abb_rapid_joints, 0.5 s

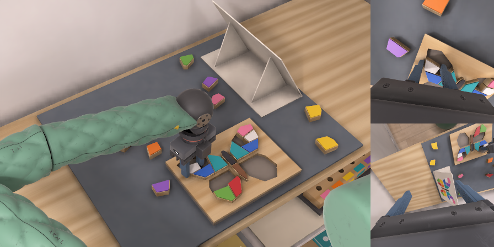R joints -19 131 33 106 129 -86 33, 666 -391 430, 0 0 -100, 0 100 0, 110. L joints 97 32 -104 119 -90 78 105, 621 10 42, 0 0 -100, 31 -95 0, 42. Torso joints 560. Camera -71 392 1092, 59 -31 -75, -46 -89 0
T_ROB_R: MoveAbsJ [-18.7,131.2,32.5,105.6,129.0,-86.3,32.9], vmax, fine, tool0;
T_ROB_R: g_MoveTo 110.0;
T_ROB_L: MoveAbsJ [97.1,31.8,-104.2,119.1,-90.1,77.9,104.6], vmax, fine, tool0;
T_ROB_L: g_MoveTo 42.0;
Set_torso [560.2];

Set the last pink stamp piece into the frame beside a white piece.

T_ROB_L: MoveAbsJ [98.2,31.0,-102.8,117.8,-88.0,79.2,104.9], vmax, fine, tool0;
